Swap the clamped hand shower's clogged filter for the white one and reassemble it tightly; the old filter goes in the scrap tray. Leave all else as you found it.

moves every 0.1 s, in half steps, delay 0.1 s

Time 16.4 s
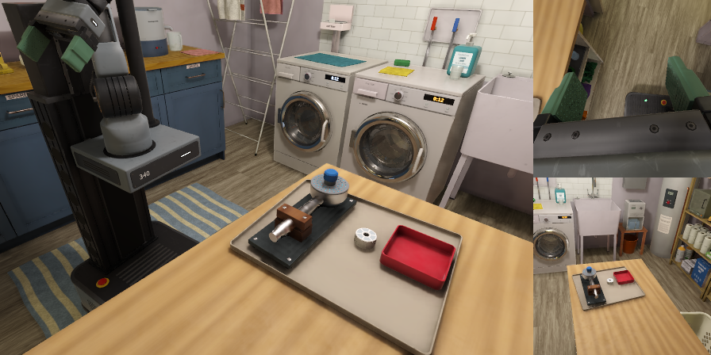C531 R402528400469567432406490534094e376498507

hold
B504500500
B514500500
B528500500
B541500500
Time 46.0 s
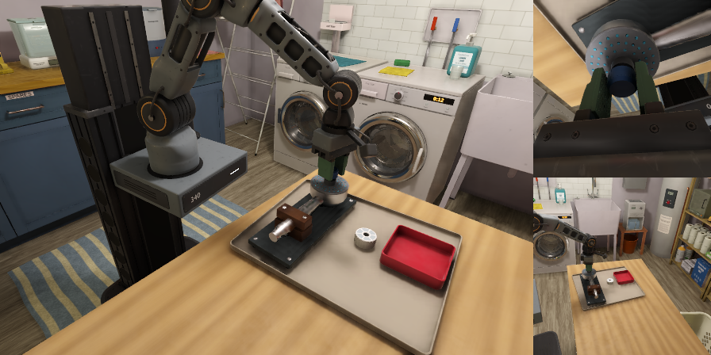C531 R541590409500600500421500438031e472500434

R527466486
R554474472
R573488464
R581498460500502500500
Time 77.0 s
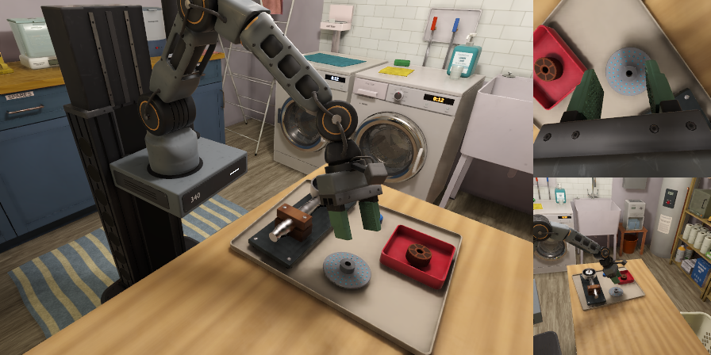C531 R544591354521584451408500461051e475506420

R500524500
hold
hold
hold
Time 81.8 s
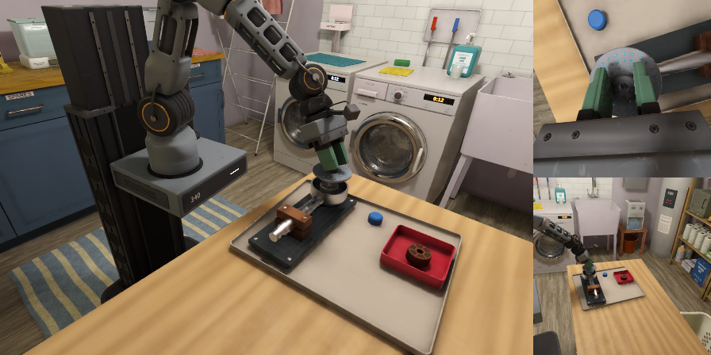C531 R543585406536584460426500432027e459493442

R500522500
R500522500
R499522502
R500522500
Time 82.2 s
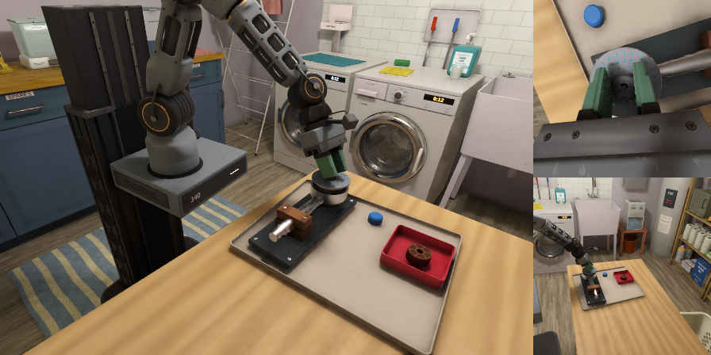C531 R543589406537584460426500432027e462494442

R500520500
R500510500
R500504500502500501500
hold
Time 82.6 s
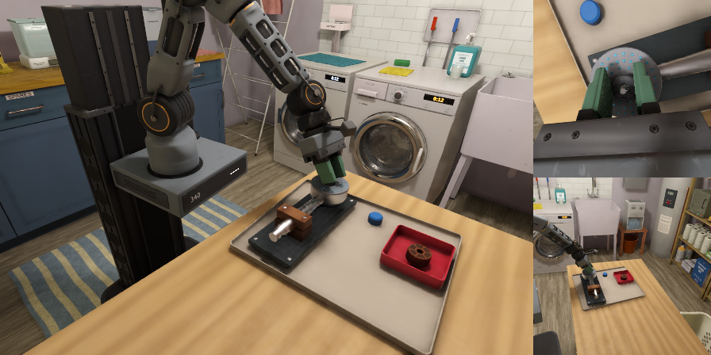C531 R543592406537584459426500432027e464495441

hold
hold
R500502500500500500529
hold
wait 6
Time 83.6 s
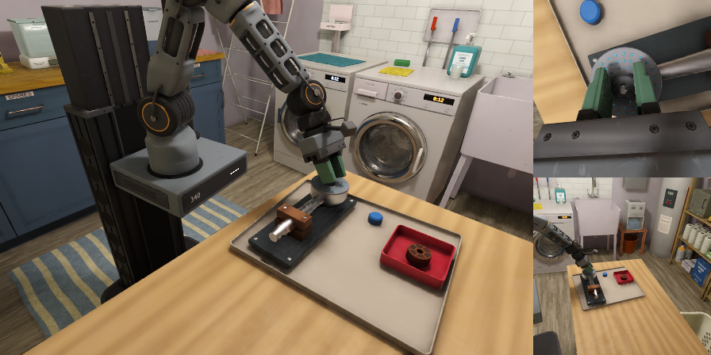C531 R543592406537584460426500432027e464495441

hold
hold
hold
hold
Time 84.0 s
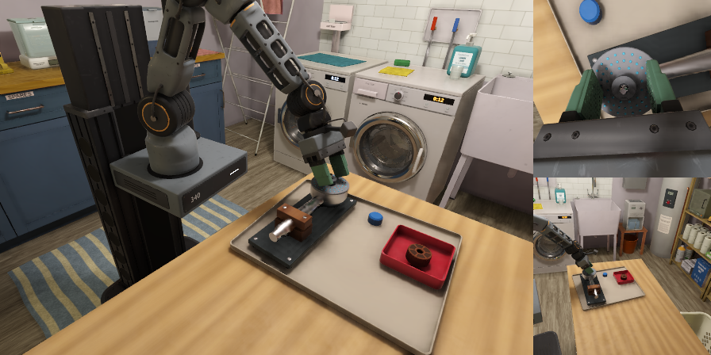C531 R543593406537584460426500432056e464495441

hold
hold
R501480498
R503464497
R513458493506502505500
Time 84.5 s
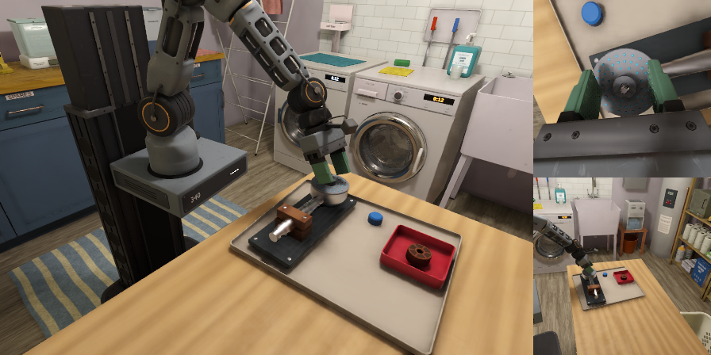C531 R544590406537584460426500432056e463495441

R527466486512504510500
R539480480519506515500
R546496478523506519500
R552504478526506521500
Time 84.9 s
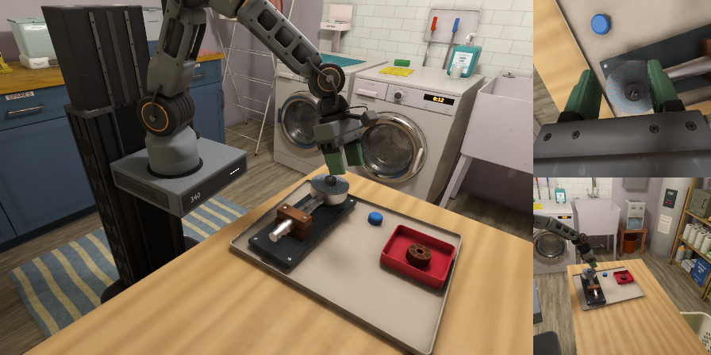C531 R550584403527591469424500435056e465496440

R552504478528506523500
R550506479526504521500
R548510479525506520500
R542520483523506519500
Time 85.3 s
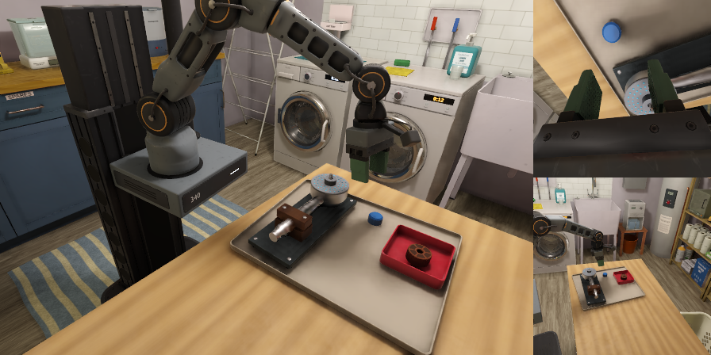C531 R560585399512598486422501437056e480505432

R535536485520504516500
R524560489511502509500
R512576494
R504566498
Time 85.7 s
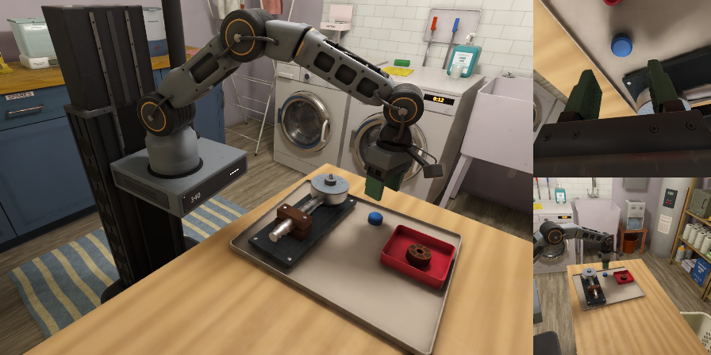C531 R568595396500600500420500440056e493519425

R501546498
R500522500
hold
hold
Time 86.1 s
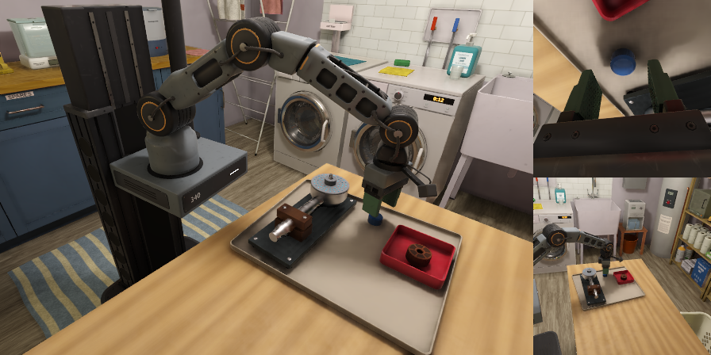C531 R569604396500600500420500440056e496523424

hold
R500510500
R499522502
R499532502
R500534500
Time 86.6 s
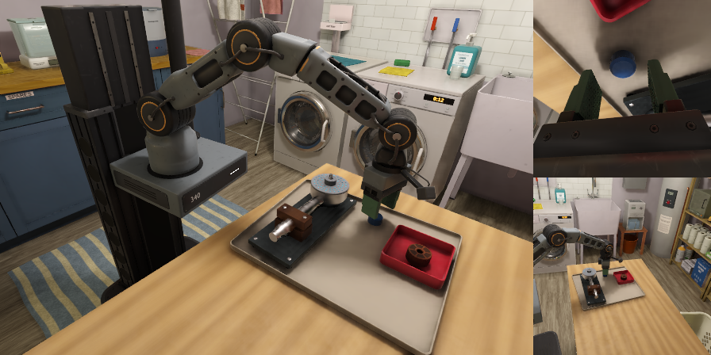C531 R569605396500600500420500440056e496523424

R500530500
R497524500
R497512500
R500504500
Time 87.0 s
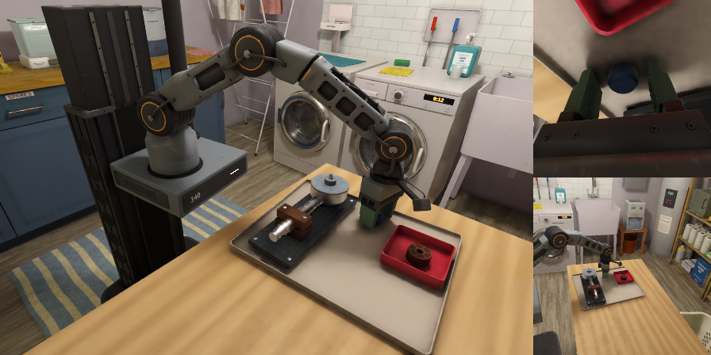C531 R568612396500600500420500440056e498526423

hold
R500500500500500500472
hold
hold
hold
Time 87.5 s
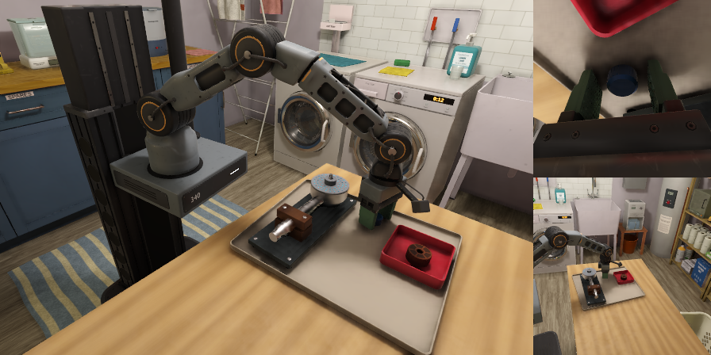C531 R568613396500600500420500440055e498526423

hold
hold
hold
hold
R500500500500500500495
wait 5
R500480500500498500500
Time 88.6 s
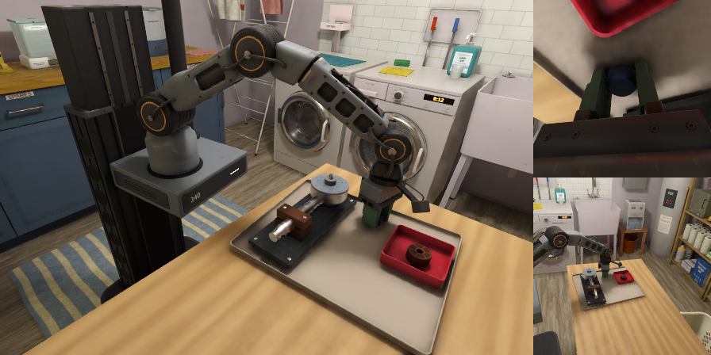C531 R568613396500600500420500440031e498526423

R500456500500494500500
R500430500500488500500
R500416500502486501500
R489406504502484501500
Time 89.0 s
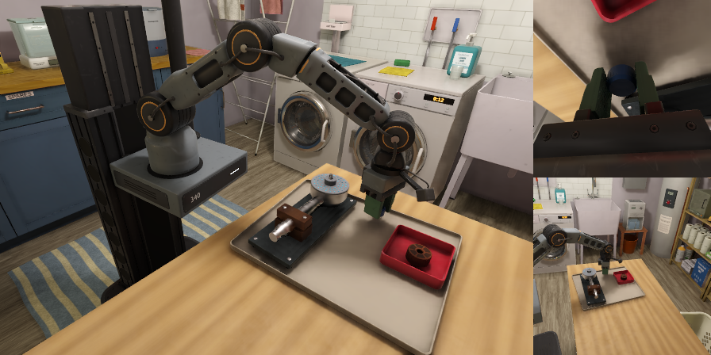C531 R568606396500600500422500437031e496522424

R474412510500480500500
R446442525500480500500
R421476537502482501500
R413494540502482501500
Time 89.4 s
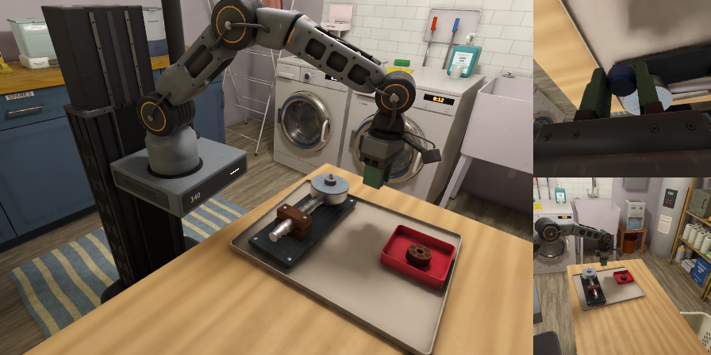C531 R562587399501600500433500426031e487512428

R418502537500484500500
R435504529499488502500
R455504520500492503500
R478504511
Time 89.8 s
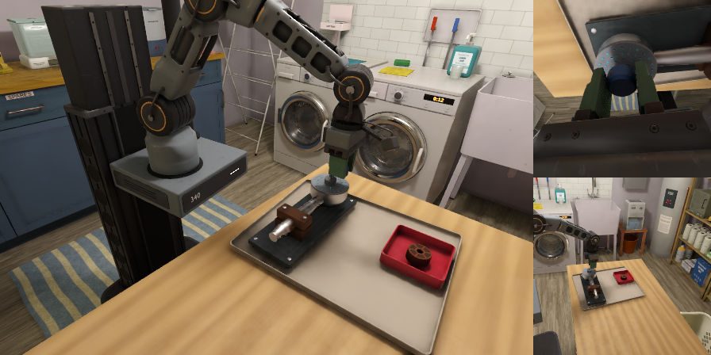C531 R544587406501600500442500418031e474501434

hold
R499500502
hold
hold
